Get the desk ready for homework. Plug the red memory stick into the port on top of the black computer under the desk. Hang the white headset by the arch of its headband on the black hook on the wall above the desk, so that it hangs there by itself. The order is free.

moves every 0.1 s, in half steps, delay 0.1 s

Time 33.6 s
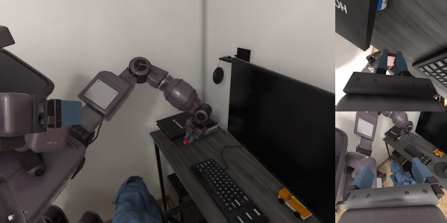C528 R448539329524547585597495476094e466585244 L512652461457588523567548443019e464562473

L450462506538462523500
L449460504536464524500e504490489
L446460501536462524500e502496496
L441464498535462525500e499490493
L430466489532460525500e494482492
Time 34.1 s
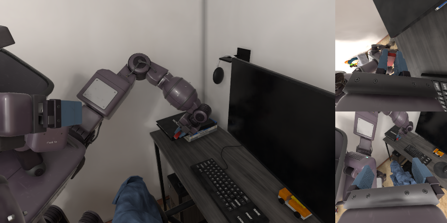C528 R448539329524547585597495476094e466585244 L499643461434569530567572481019e464558470

L419470479524458525500e483480501
L408480466508460519500e470488520
L399496452492466515500e456494538
L401516440471476506500e449508551
L412532433455484496500e449510548
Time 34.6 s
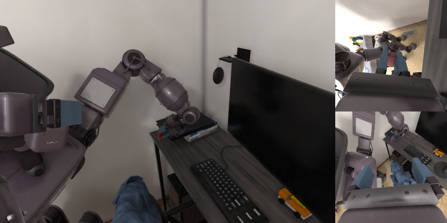C528 R448539329524547585597496476094e466585244 L476640451418557508557582502019e456556476

L426540432447494487500e457510539
L437546435446500483500e468510530
L444554437445506481500e479520528
L447564440446512480500
L449576443451518479500
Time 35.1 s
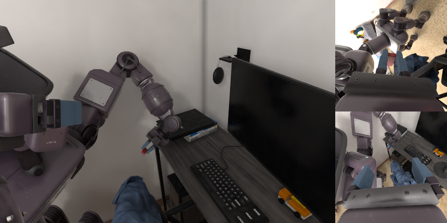C528 R448539329524547585597496476094e466585244 L458655434427565479567563461019e449561485

L455586447456524477500
L465596456466530479500
L474600467476534478500
L485602476486536478500
L494600484495536478500
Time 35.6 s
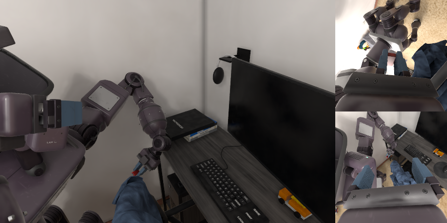C528 R448539329524547585597496476094e466585244 L450677425433572481561540432019e448596497

L502604490502540477500
L510612497509542474500
L517612501514544470500
L524604506517542464500
L530590511519538460500
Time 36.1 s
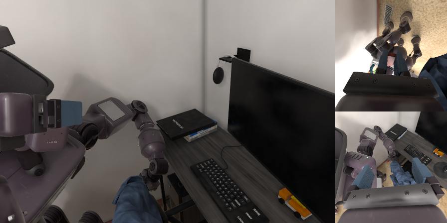C528 R448539329524547585597495476094e466585244 L453705424450586510541534415019e448631493

L534578515518532456500
L540564519518528453500
L544552521517524449500
L546538524516520447500
L546528526513518447500
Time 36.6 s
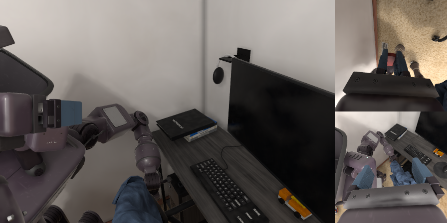C528 R448539329524547585597495476094e466585244 L464722429498594533534531411019e447641490

L549518527513514447500
L550512528513512444500
L550504528512510443500
L549498529510508444500
L550494531509506443500
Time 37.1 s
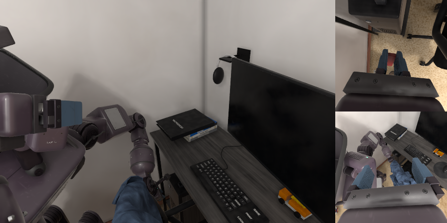C528 R448539329524547585597495476094e466585244 L476724435541582539538524411019e443643491

L550492531509506443500
L549490529509506443500
L549488529509506443500
L549488529509506443500
L549488529509506445500
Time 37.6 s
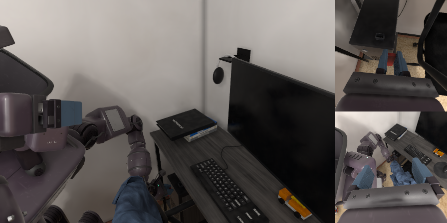C528 R448539329524547585597495476094e466585244 L490721443580544541542508410019e438647491

L550490531508506448500
L554490530508506451500
L553496528504504465500e511512488
L548500522501502483500
L533502514502500496500
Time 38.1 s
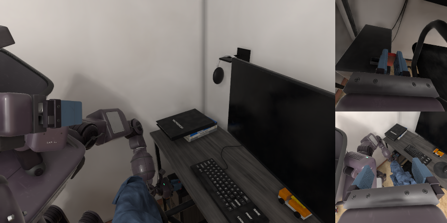C528 R448539329524547585597495476094e466585244 L502720450590516540540500409019e439651488

L514502507
hold
hold
L498500501
L495502515498500501500
L489506533
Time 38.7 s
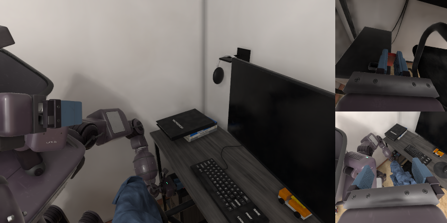C528 R448539329524547585597495476094e466585244 L503721451590517540541500409019e439650489

L485510544497500503500
L488512544
L492516531
L496518517
L497512505
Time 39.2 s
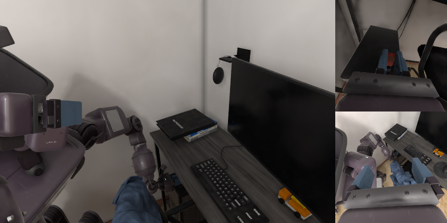C528 R448539329524547585597495476094e466585244 L500724460590518540541499409019e437648491

hold
L500500500
hold
L500502500
L500506500501502502500
L501512502
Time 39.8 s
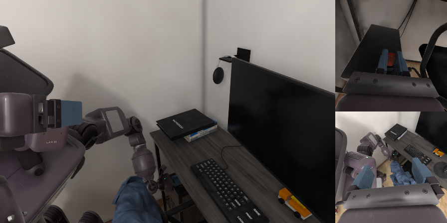C528 R448539329524547585597495476094e466585244 L500725461590518540541499409019e436648491

L501516502
L500520500
L500522500500500500500
L500518500
L501512502
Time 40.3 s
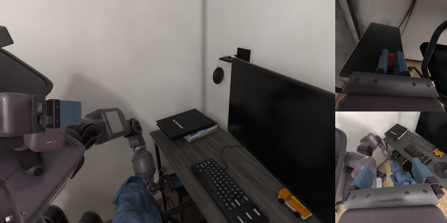C528 R448539329524547585597495476094e466586244 L500728461590517539540500408019e436651489

L503514500
hold
hold
L503516500
hold
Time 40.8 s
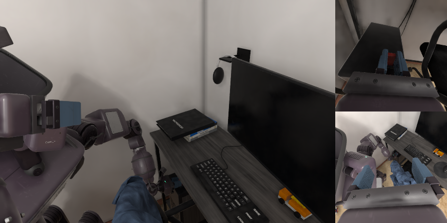C528 R448539329524547585597495476094e466586244 L500728461590516540540500408019e436651489

hold
L503518500
L503520500
L503522500
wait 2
L503516500
L503510500
